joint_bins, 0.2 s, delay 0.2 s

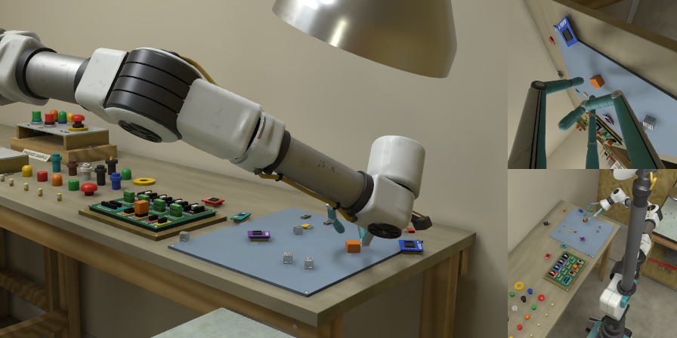R joints 104 89 -130 63 -15 62 -46, 545 -594 34, 54 57 -61, -84 38 -39, 52, tips 0 -27 199, -38 -22 123, -23 13 200. Torso joints 281. Base. Camera -448 -1244 418, 72 66 -22, 67 -74 2

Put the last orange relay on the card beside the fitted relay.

121 125 125 127 138 125 120 76 128 128 128 128 128 128 128 128 128 128 128 128 128
